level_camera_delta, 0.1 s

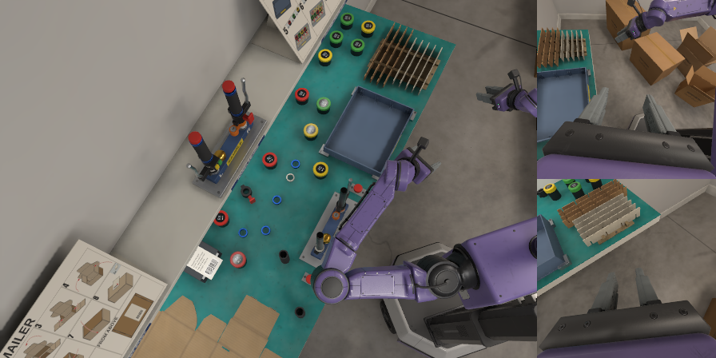R 634 1446 822, -41 69 60, 82 0 57, 33. L 350 1254 504, 59 64 49, 64 0 -77, 62. Base. Camera 1556, -9 94 34, 99 10 0

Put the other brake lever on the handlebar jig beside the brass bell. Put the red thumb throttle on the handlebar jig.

R498502503500500500500 L498502503500500500500 B526501537
